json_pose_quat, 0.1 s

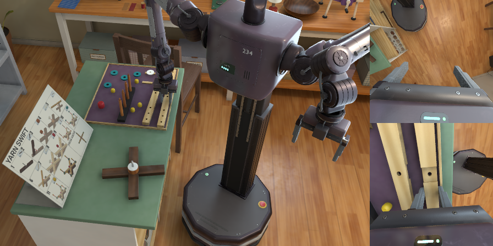R 30 -396 848, 0 0 -100, -45 89 0, 32. L 330 360 1291, 0 0 -100, 0 100 0, 110. Base. Camera 1098 418 2084, -58 -38 -72, -56 83 1
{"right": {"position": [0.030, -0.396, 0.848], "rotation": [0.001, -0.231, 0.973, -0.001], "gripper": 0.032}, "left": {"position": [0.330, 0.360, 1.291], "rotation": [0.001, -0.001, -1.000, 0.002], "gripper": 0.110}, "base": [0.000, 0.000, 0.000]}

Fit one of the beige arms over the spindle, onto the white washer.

{"right": {"position": [0.031, -0.396, 0.852], "gripper": 0.000}}
